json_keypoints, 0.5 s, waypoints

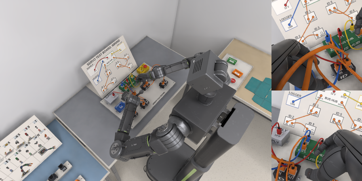R 512 -85 917, 7 44 -90, 100 -9 3, 18, tips 12 18 104, 12 61 105, 6 36 62, -9 34 55, -18 33 50. L 486 35 914, 1 -37 -93, -100 -1 0, 21, tips 13 -16 104, 13 -62 106, 5 -37 62, -9 -33 56, -18 -33 50. Base. Camera -25 522 2067, 38 -40 -84, -75 -67 -2
{"right": {"points": [503.9, -137.4, 1024.3, 493.1, -83.4, 916.0, 530.9, -86.8, 917.2], "thumb": [12.5, 17.8, 104.1], "index": [12.5, 60.7, 105.1], "middle": [5.6, 36.2, 62.4], "ring": [-8.6, 33.8, 55.3], "little": [-18.1, 32.9, 50.1]}, "left": {"points": [485.3, 79.7, 1025.1, 465.8, 34.8, 913.6, 506.4, 35.4, 913.7], "thumb": [12.6, -16.4, 104.4], "index": [12.9, -62.4, 105.7], "middle": [5.4, -36.7, 62.1], "ring": [-8.6, -33.4, 55.8], "little": [-18.1, -32.5, 49.8]}, "base": [0.0, 0.0, 0.000]}

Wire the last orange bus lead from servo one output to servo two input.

{"right": {"points": [505.2, -139.8, 1036.8, 492.6, -85.7, 928.5, 533.2, -89.1, 929.7], "thumb": [12.5, 15.9, 104.1], "index": [12.5, 62.7, 105.1], "middle": [5.6, 36.3, 62.6], "ring": [-8.7, 33.7, 55.3], "little": [-17.4, 33.0, 49.5]}, "left": {"points": [486.0, 83.5, 1043.4, 465.8, 38.6, 932.0, 507.7, 39.2, 932.0], "thumb": [12.6, -15.4, 104.4], "index": [12.9, -63.4, 105.7], "middle": [4.7, -37.1, 61.9], "ring": [-8.7, -33.4, 55.8], "little": [-17.5, -32.7, 49.0]}, "base": [0.1, -0.1, 0.000]}
